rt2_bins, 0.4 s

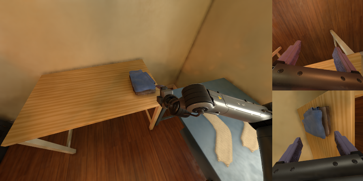R 544 -227 1009, 81 -2 -58, -58 1 -81, 84. L 301 564 974, 0 0 -100, 43 90 0, 84. Base. Head -12 50. Camera 235 -16 1451, 63 -13 -77, -21 -98 0

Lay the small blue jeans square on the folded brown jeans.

0 128 127 128 128 128 128 27 128 128 128 128 128 128 27 128 128 128 128 128
